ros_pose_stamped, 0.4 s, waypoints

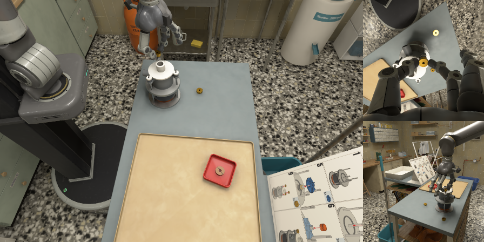R 466 23 1048, -1 0 -100, 70 71 -1, 20, tips 0 -23 175, 30 96 176, 0 21 178, -30 94 176. Camera 476 -603 1563, 6 53 -85, 99 -14 -2
pose: {position: {x: 0.4664, y: 0.0227, z: 1.0476}, orientation: {x: -0.380, y: -0.925, z: 0.002, w: 0.002}}
gripper: {position: 0.0200}
thumb: {thumb_x: 0.0000, thumb_y: -0.0228, thumb_z: 0.1754}
index: {index_x: 0.0303, index_y: 0.0957, index_z: 0.1762}
middle: {middle_x: 0.0000, middle_y: 0.0205, middle_z: 0.1777}
ring: {ring_x: -0.0303, ring_y: 0.0941, ring_z: 0.1763}

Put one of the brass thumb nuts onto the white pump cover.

pose: {position: {x: 0.4658, y: 0.0228, z: 1.0379}, orientation: {x: -0.380, y: -0.925, z: 0.002, w: 0.001}}
gripper: {position: 0.0051}
thumb: {thumb_x: 0.0000, thumb_y: -0.0134, thumb_z: 0.1722}
index: {index_x: 0.0303, index_y: 0.0953, index_z: 0.1763}
middle: {middle_x: 0.0000, middle_y: 0.0054, middle_z: 0.1725}
ring: {ring_x: -0.0303, ring_y: 0.0942, ring_z: 0.1762}
